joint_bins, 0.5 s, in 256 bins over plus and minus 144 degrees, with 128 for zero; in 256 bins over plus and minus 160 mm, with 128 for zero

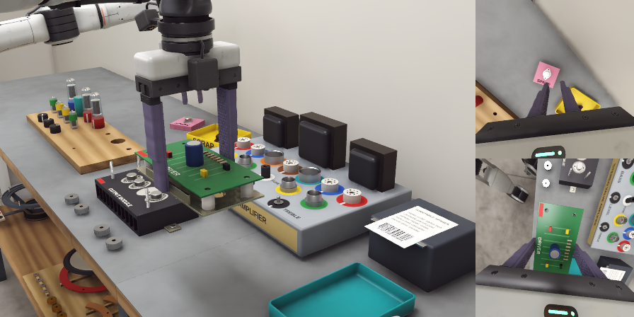R joints 125 27 -117 80 -58 87 -70, 513 -164 1003, 0 0 -100, 90 43 0, 92. L joints 94 50 -86 36 83 -91 -113, 568 576 906, 7 7 -99, 99 -16 6, 29. Torso joints 289. Camera 467 -850 1288, 14 92 -36, 99 -16 -3

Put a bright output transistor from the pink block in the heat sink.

128 128 128 128 128 128 128 163 126 129 129 125 127 130 101 53 128
